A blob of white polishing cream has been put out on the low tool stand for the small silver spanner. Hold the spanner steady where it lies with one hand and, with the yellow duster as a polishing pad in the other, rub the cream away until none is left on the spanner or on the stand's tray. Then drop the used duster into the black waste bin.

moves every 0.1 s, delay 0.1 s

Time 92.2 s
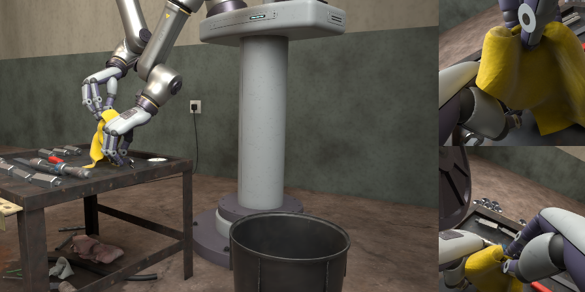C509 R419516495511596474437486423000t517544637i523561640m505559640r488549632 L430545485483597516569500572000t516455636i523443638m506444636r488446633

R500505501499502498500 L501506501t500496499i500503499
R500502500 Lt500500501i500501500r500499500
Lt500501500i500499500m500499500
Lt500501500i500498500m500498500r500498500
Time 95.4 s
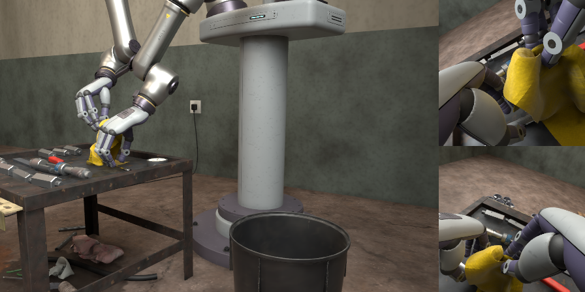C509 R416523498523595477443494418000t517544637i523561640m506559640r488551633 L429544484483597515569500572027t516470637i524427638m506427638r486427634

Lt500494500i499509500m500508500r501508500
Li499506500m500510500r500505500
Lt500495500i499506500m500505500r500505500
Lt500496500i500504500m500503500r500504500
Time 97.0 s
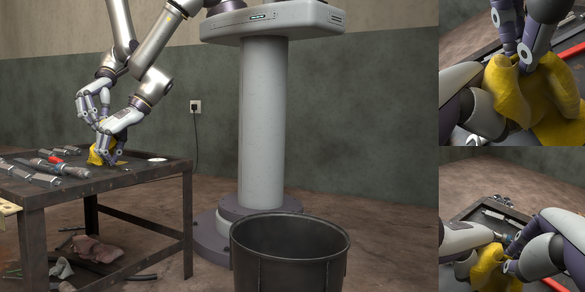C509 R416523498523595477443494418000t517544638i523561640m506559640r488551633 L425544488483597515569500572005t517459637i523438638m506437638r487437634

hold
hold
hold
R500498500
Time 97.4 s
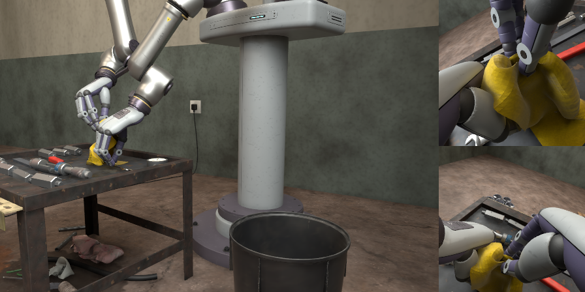C509 R416523498523595477443494418000t517544638i523561640m505559640r488551633 L425544488483597515569500572005t517459637i523438638m505437638r487437634

R499495500
R499494500
R500494500
R500494500
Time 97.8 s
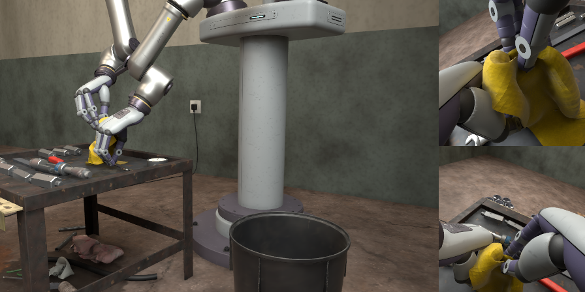C509 R415521498523595477443493418000t517544638i523561640m505559640r488551633 L425544488483597515569500572005t517459637i523438638m505437638r487437634

R500494500
R499494500
R499494500
R499494500
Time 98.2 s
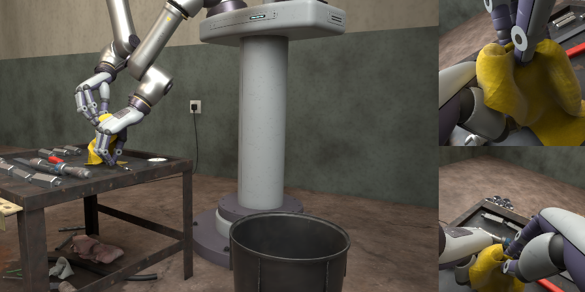C509 R415518498523595477443493418000t517544638i523561640m505560640r488551633 L425544488483597515569500572005t517459637i523438638m506437638r487437634

R499494500t502523491i499482493m500489494r500499499
R499494500t503527489i498480492m500488494 Lm500501500
R499493500t503530486i498478491m500487493r500498499 Lt499501501
R499492500t504534484i498476489m500486492
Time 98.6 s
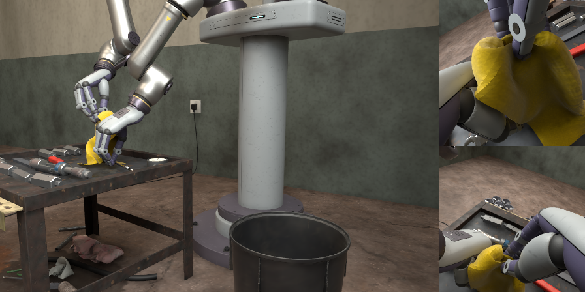C509 R415516498523594477443494418000t517544638i523561640m505560640r488550632 L425544488483597515569501572005t517459637i523438638m505437638r487437634

R499493500t504537482i498474489m500485492
R500496500
Rt503530487i498478491m500487493
Rt502522491i499482493m500489494r500501500
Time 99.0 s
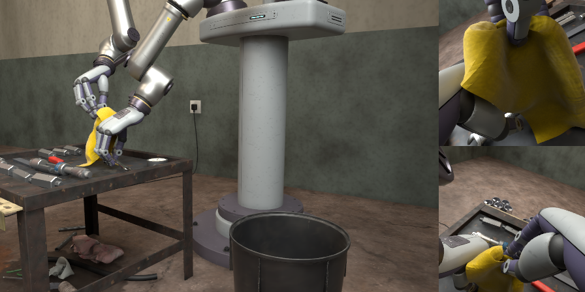C509 R415514498523595477443493418000t517544637i523561640m505559640r488549632 L425544488483597515569500572005t516460637i523438638m505438638r487437634

Rt502520493i499484494m500490495r500501501 Lt500499499
hold
hold
hold
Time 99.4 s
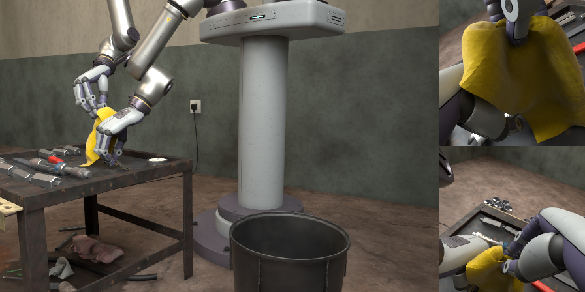C509 R415514498523595477443494418000t517544638i523561640m505559640r488550633 L425544488483597515569500572004t516459637i523438638m505438638r487437634

hold
hold
hold
hold
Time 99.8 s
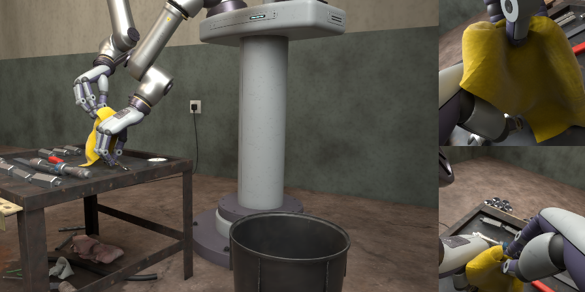C509 R415514498523595477443494418000t517544638i523561640m506560640r488550633 L425544488483597515569500572005t516459637i523438638m505438638r487437634

Lt500504500i500496500m500496500r500496500
Lt500510500i501491500m500490500r499491500
Lt500510500i501490500m500490500r499490500
Lt500507500m500493500
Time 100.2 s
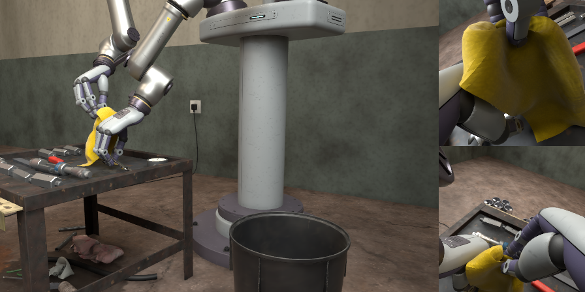C509 R415514498523595477443494418000t517544638i523561640m506560640r488550633 L425544488483597515569500572017t516465637i524432638m505431638r487430634

hold
hold
R501501500 L500497499
R502505499 L502489498
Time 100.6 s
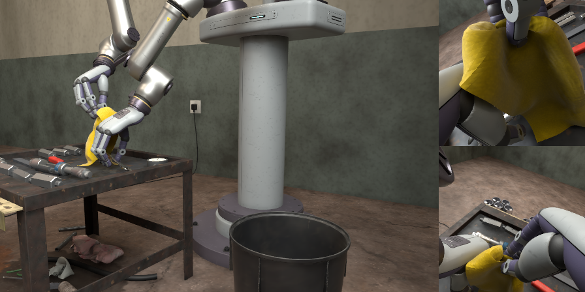C509 R415514498523595477443494418000t517544638i523561640m505560640r488550633 L425544488483597515569500572026t516470637i524427638m506427638r486426634

R502509498 L505482498500501499500
R502511497 L511482499500504496500
R502512496 L516486499500507493500
R501512495 L519490500501509491500
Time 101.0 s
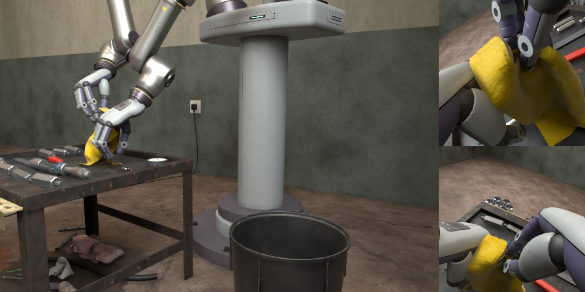C509 R416518497523594477443494418000t517544638i523561640m506560640r488550633 L428537488487598516572498570027t516470637i524427638m505427638r486426634

R499512495 L521494500501510490500
R497511497 L521496501501510489500
R496509500 L521496501501510490500
R495506503 L519496501501509491500
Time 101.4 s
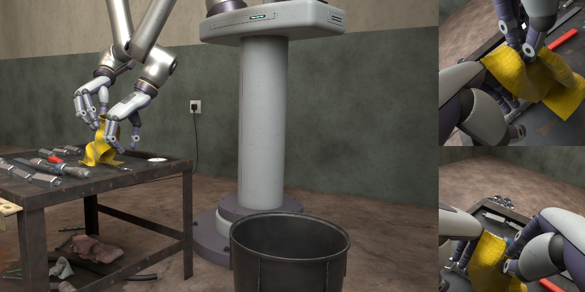C509 R415523495523595477443494418000t517544638i523561640m505560640r488550633 L438535488504598517580486559027t516470637i524427638m506427638r486426634

R495504504 L516496501501508492500
R495503504 L513496501500507493500
R496502504 L510498501500505495500
hold
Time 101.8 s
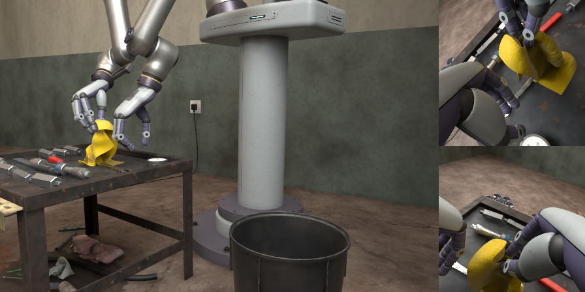C509 R413525497523595477443494418000t517544638i523561640m506560640r488550633 L444533488517597516584477550027t516470637i524427638m505427638r486426634

L502500500501501499500
hold
hold
hold
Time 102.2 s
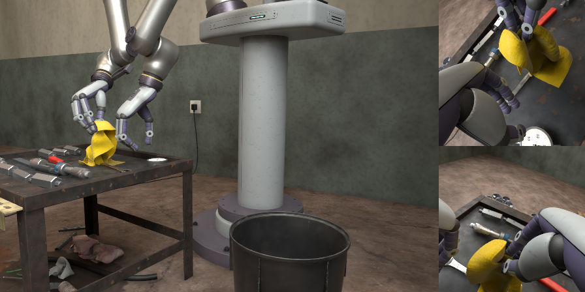C509 R413525497523595477443494418000t517544638i523561640m505560640r488550633 L445533488519597517584476548027t516470637i524427638m506427638r486426634

hold
Lt510496501i501490501m500497501
Lt539478494i503465499m500481505r499489502
Lt554457478i506437486m500445501r497465502
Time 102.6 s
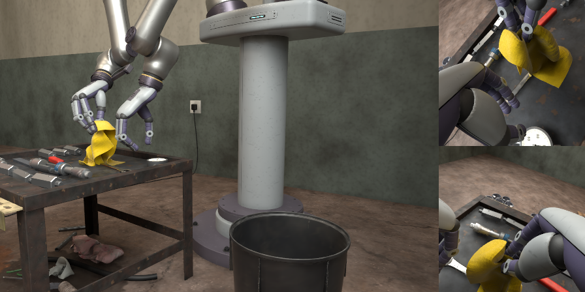C509 R413525497523595477443494418000t517544638i523561640m506560640r488550633 L445533488519597517584476548029t524468637i525420639m505424639r486425634

Lt543441460i507435473m500418479r494435488
Lt507438452i505457475m500434473r494438479
Lt489458466m500467479r495453472
Lt491483486i501492492m500489490r499487491
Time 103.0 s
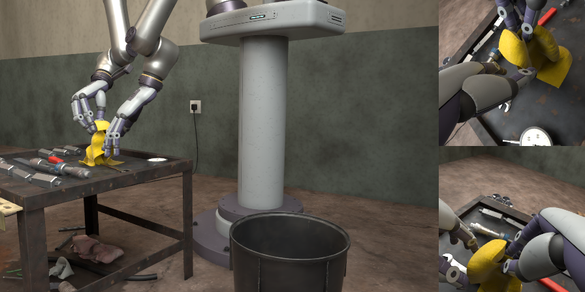C509 R413525497523595477443494418000t517544638i523561640m506559640r488550633 L445533488519597517584476548037t574398591i533349614m506340621r480355621

Lt494496499i500498498m500499499r500496496
Lt495506509i499509508m500537522r502519514
Lt488513515i498515514m500600517r507570521
Lt479520516i497525518m500620478r510614489
